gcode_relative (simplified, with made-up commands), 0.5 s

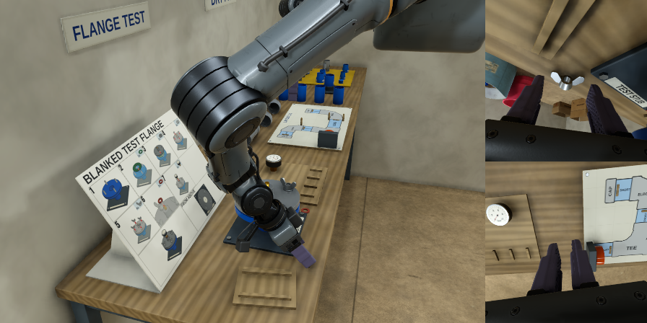R 336 -398 214, 0 0 -100, 10 -99 0, 17. L 186 176 36, -47 -30 -83, 54 -84 0, 58. Base. Camera 74 893 636, 29 -84 -45, -95 -32 -3

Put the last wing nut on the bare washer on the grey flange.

T2 G91 G1 X-6.5 Y-4.2 Z-15.1
